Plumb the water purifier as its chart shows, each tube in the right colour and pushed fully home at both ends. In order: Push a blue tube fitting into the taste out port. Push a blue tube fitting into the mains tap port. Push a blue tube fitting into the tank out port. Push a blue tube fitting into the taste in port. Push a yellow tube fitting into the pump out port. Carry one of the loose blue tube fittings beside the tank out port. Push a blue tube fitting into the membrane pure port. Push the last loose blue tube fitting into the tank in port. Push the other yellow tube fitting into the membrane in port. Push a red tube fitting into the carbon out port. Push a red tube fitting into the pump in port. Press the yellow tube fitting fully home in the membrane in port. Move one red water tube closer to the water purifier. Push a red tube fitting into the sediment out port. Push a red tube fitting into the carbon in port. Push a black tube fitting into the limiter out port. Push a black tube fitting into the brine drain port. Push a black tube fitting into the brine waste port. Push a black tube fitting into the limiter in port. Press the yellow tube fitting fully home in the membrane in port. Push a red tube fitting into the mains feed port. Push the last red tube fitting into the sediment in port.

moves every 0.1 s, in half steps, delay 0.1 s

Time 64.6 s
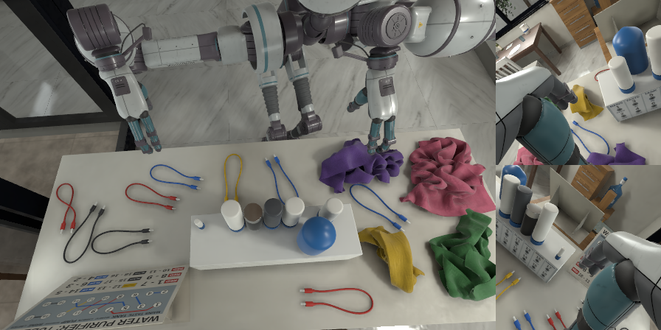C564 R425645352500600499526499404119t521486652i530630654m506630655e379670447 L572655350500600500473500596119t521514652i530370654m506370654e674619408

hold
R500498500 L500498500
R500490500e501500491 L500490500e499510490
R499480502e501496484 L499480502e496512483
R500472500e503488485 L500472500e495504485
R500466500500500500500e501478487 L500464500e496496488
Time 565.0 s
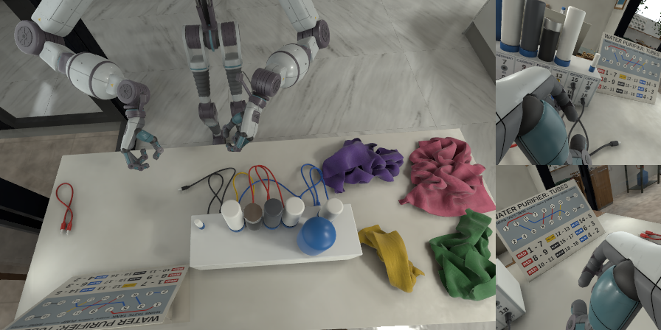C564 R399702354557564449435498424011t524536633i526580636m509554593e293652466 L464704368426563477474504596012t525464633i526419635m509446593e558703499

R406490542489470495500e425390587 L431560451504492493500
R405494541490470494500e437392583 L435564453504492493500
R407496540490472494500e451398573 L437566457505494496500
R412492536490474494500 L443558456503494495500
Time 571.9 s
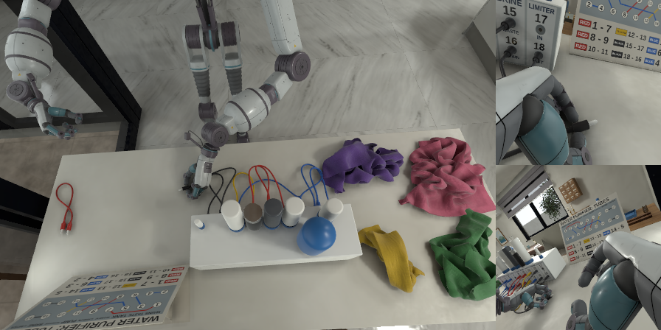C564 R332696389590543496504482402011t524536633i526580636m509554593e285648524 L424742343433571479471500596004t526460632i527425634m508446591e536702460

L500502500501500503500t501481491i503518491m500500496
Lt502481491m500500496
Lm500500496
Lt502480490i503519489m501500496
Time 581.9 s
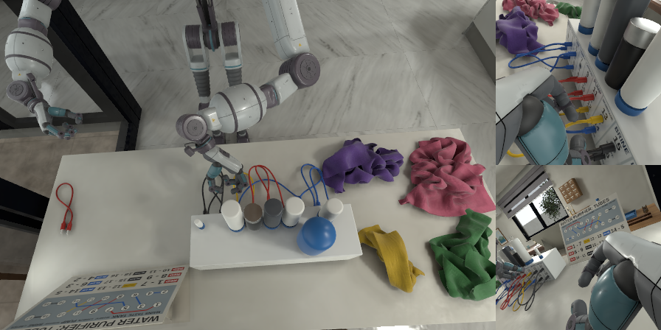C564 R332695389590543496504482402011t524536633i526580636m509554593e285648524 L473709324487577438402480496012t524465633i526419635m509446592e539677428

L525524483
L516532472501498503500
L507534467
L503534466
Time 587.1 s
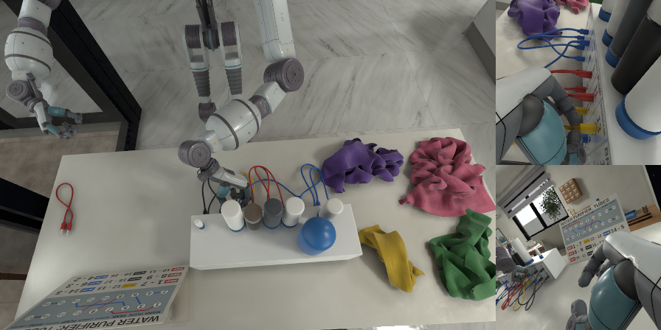C564 R332695389590543496504482402011t524536633i526580636m509554593e285648524 L477720314501577436407476471000t521455633i527430637m509444578e523681426

hold
L505504484500498500500
hold
hold
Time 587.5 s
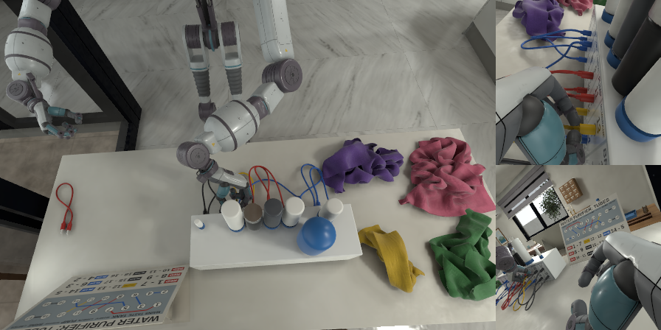C564 R332695389590543496504482402011t524536633i526580636m509554593e285648524 L477720314502577436408477469000t520455633i527430637m509444578e522681425

R498508484501508503500 L503504492500500500500t507480488i505522485m500501501
R496514473502516504500 L499502497t505491494i502509492m500501506
R495520463504524505500 L499502497500500500500t504504499i500494497m500502512
R493522455504530505500 L501500498t504509500i499489498m500500510
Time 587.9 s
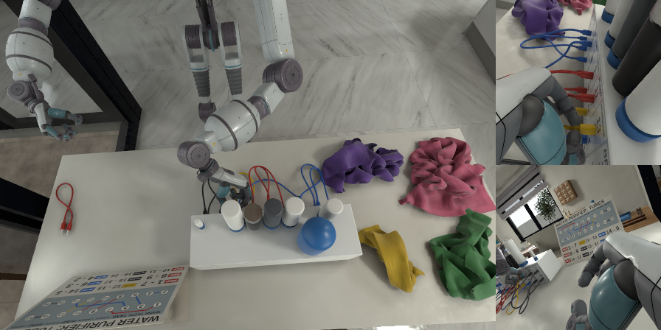C564 R331697385589544490497483401011t524536633i526580636m509554593e285648524 L477720314502576435408476469000t521456633i527430636m509445582e522682426

R491524451505536508500 L502492501501506498500t504510501i499488500m500499510
R490524449505538508500 L502484508502514494500t501507501m499499508e514508511
R491524447505540508500 L505474522501522491500t500502500i500498500e527516525
R492528445506540506500e484474469 L505466537501530491500i500501500m500500501e550514530
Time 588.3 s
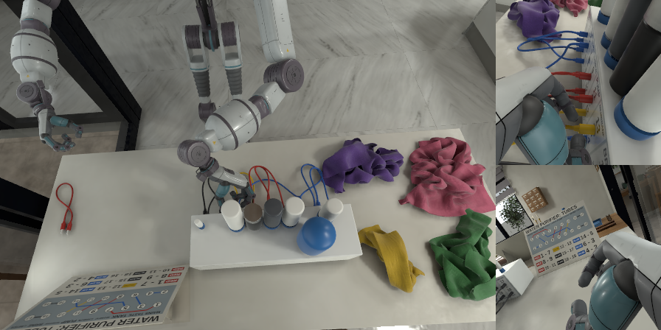C564 R329703374582549470473486405011t524536633i526580636m509554593e284647522 L477718315500577436405479475013t525465633i526418635m508445595e526683428

R494526444507540507500 L511460545499534490500m500500498e575502531
R491528444507542507500 L521466552498536489500e590496537
R494526444507542507500e494498453 L534470555497536491500e603490547
R492528445508540505500e499504447 L543474559493536493500m500500499e614486556
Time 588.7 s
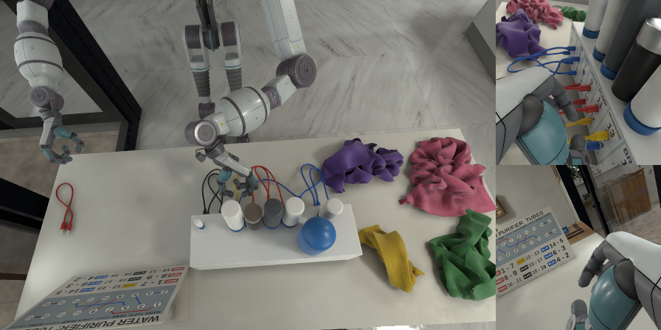C564 R326709361568554451448489416011t524536633i526580636m509554593e281643512 L480710325490577437401487500012t524465633i526419635m508445594e544683436

R492528445508540505500 L556478560492538495500e627478569
R492530445509540504500 L570486562490538494500e635470582
R494526444509540504500 L581486559488536497500e639456594
R494526444509540504500 L585490560487536499500e638442603
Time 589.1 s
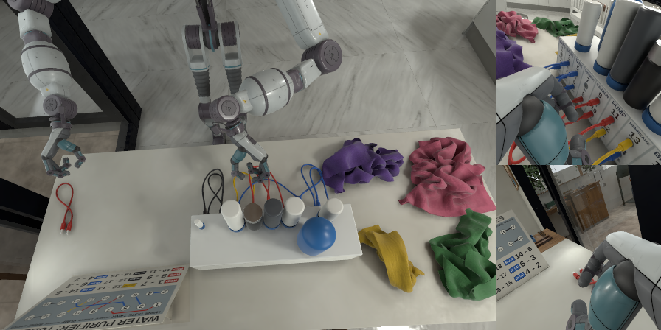C564 R324714350553558438429492430011t524536633i526580636m509554593e282646504 L490706336479574436403492524012t524465633i526419635m508445593e564679447

R496528443509540504500 L587490561487538499500e636426611
R496528443511540502500 L586490562487538499500e629412614
R495526442511538502500 L586488562486538500500e619396615
R495528442511538502500 L586490562486538503500e606384613
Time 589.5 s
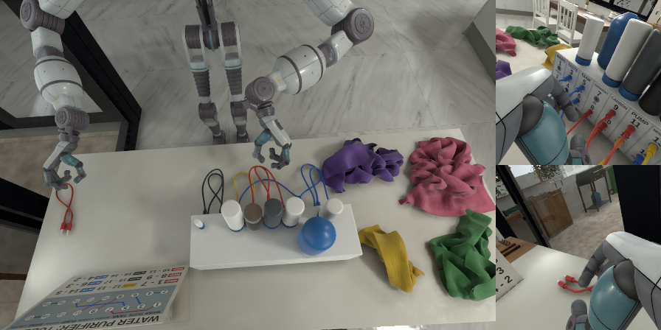C564 R322720337534563430412495453011t524536633i526580636m509554593e290660492 L507704349463569437413498549012t524465633i526419635m508445593e591664470

R496528440510540499500 L587490561486538503500e591376611
R497526441510540499500 L588490559486538503500e574372602
R497524446507536500500 L588490559487538506500e559370593
R497522453507532500500 L580492556488536507500
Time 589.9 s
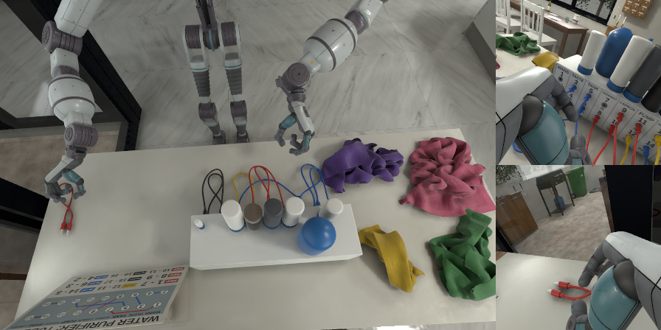C564 R319726325515568428402498479011t524536633i526580636m509554593e304675478 L524702362447563443429504570012t524465633i526419635m508445593e610640492

R498514470506522499500 L555494540492526505500
R500506486 L528498520498514503500
R496504495502504501500 L513498509499506502500
R498502496 L512498508499506502500
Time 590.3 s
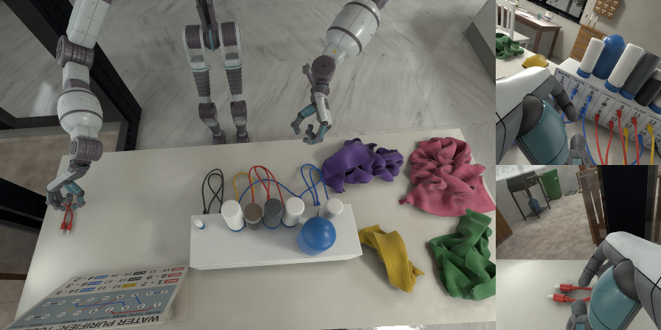C564 R318729319504570429400500494011t524536633i526580636m509554593e313681468 L536700372435558451443506582012t524465633i526419635m508445593e616622504

R500502496500502500500 L512500508
R502502497500504500500 L513498506497504501500
R499500497 L512500508497506501500
R498500496 L510500506499506502500
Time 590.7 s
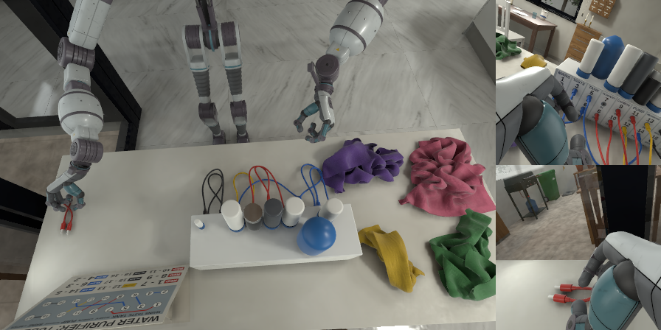C564 R318730318503570429400500496011t524536633i526580636m509554593e315682467 L539700373433557452446507584012t524465633i526419635m508445593e617619505

R498502496500502500500 L508498505499504502500e501498510
L507498507499504502500e500506519
R501502498500502500500 L511500509499506502500e499508521
R500496496500502500500 L512496508497506501500e499506521
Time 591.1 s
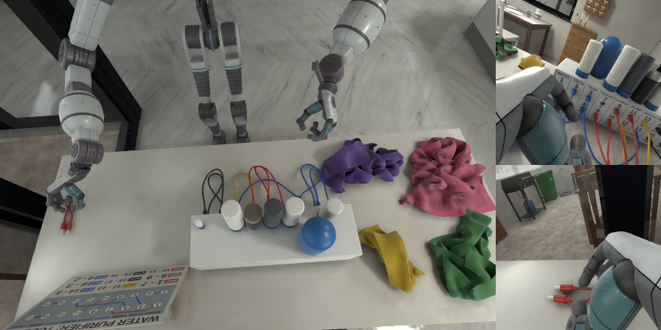C564 R318730317502570429400500497011t524536633i526580636m509554593e315683467 L540700375431556455449507586012t524465633i526419635m508445593e617619509

R502504497 L510502506498504499500e498516522
R500502496500502500500 L507498504497504501500e497520524
R499504497500504500500 L509500508499504502500e496520528
L515496510497506501500e494522534
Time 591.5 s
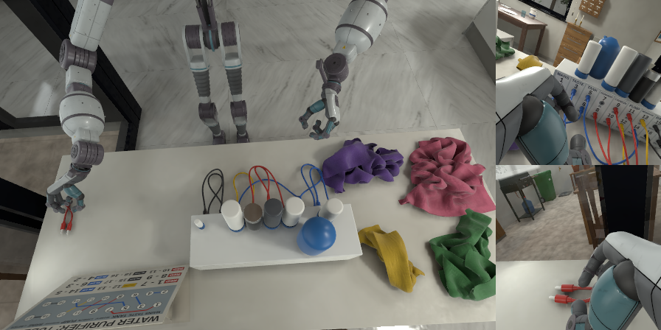C564 R318731317501571429400500498011t524536633i526580636m509554593e316683466 L542700377429555456452508587012t524465633i526419635m508445593e617622512

L522498514497510501500e490534548
L527496517496512502500
L529496521496512502500
L531500522496512502500
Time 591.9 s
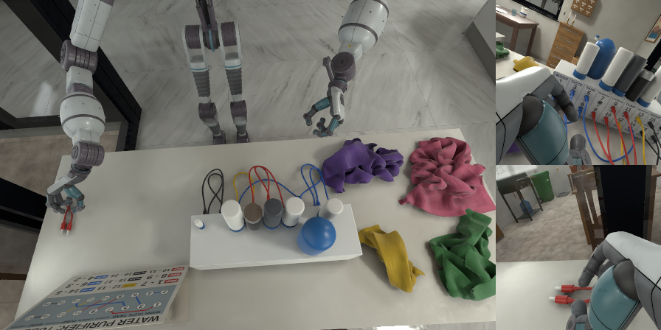C564 R318730316500570429400500500011t524536633i526580636m509554593e317683465 L546698379426554460458509590012t524465633i526419635m508445593e615628521

L530496519496512502500
L539496525495516504500e476548549
L558494540493526507500e474546548
R501500498 L574492552492534509500e478536538
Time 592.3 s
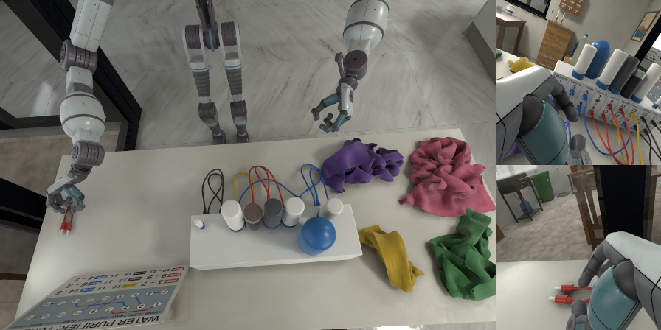C564 R317731316500571429400500500011t524536633i526580636m509554593e317683465 L554698386421551468469512594012t524465633i526419635m508445593e609641535

L577490554490536508500e484528521
L568492546492532509500
L551496535495524508500
R499496497500500500500 L534492522497518505500
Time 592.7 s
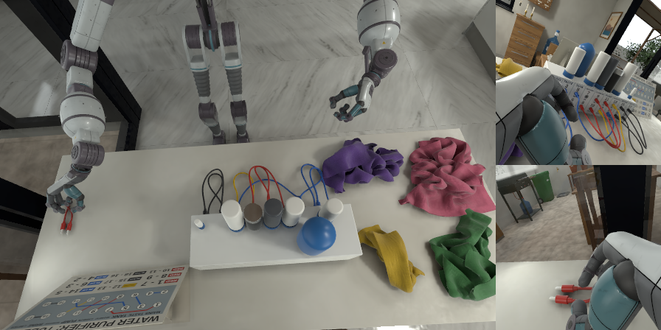C564 R318731316500571429400500500011t524536633i526580636m509554593e317684465 L569696398412545484490516598012t524465633i526419635m508445593e606646539

L514496511
R499502502 L503500502
hold
hold
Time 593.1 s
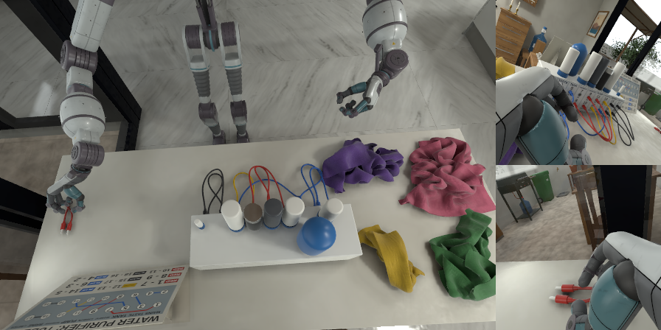C564 R318730316500571429400500500011t524536633i526580636m509554593e317683465 L572695400411543489496517598012t524465633i526419635m508445593e606645537

hold
R500506486500498507500
R498514470500498514500
R495522459500498519500
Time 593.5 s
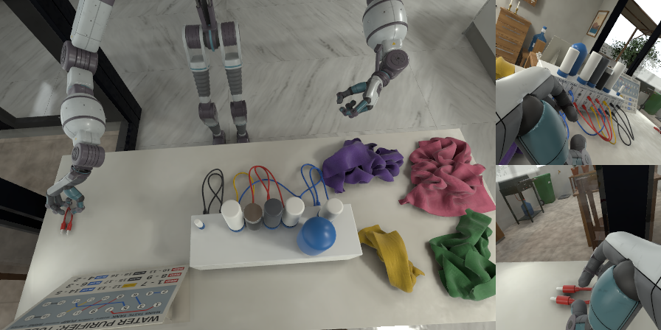C564 R317731314498571429400496499011t524536633i526580636m509554593e317684464 L572695400411543489496517598012t524465633i526419635m508445593e606645537

R497524457500498519500
R498528466499498513500
R500530478499498509500e522502476
R498526492
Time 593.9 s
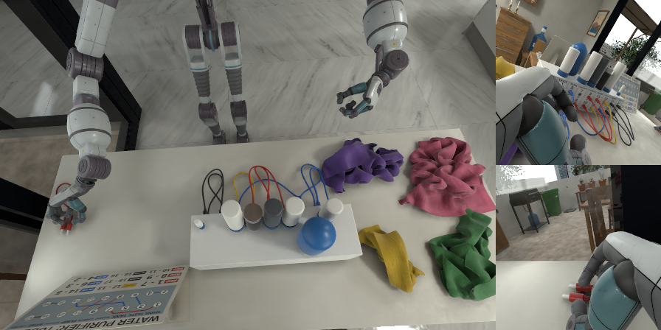C564 R316738306491570429401484497011t524536633i526580636m509554593e325685455 L572696400411543489496517599012t524465633i526419635m508445593e606645537

R501518498
R511514502498494499500
R518510502500488500500t501500500i500501500
R522508502501486498500
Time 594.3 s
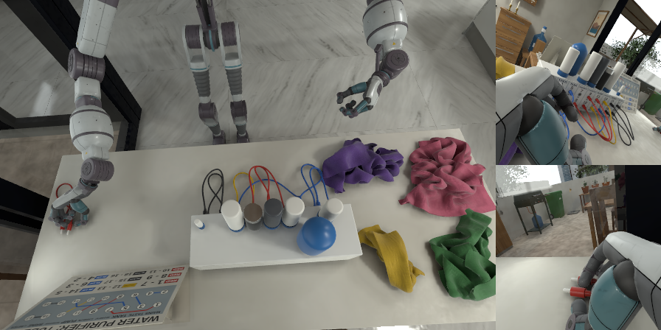C564 R317740306493570429402484494011t524536633i526580635m509554593e326685455 L572696400411543489496517598012t524465633i526419635m508445593e606645537

R524506503501484498500
R525506502499482497500i499500500m499500500
R522508502500484493500t498498501
R518512502503490485500
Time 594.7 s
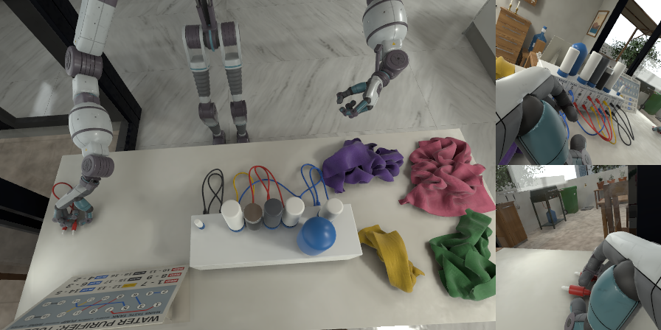C564 R322740306502570429403485483011t525537633i526581635m508555593e323685458 L572696400411543489496517599012t524465633i526419635m508445593e606645537

R506518502504496479500e486492503
R500518500504500479500
R497518501504500483500
Ri499504501m501499500
